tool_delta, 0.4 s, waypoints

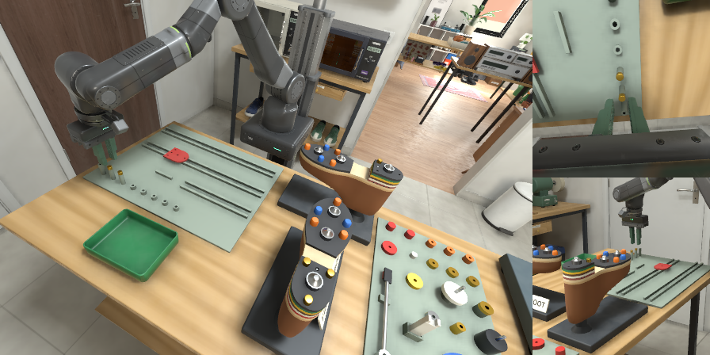R -362 454 516, -7 100 4, -42 0 -91, 20. Base. Camera 541, 10 66 74, 99 -15 0

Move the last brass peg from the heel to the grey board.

R632443429500502500500 B500500500
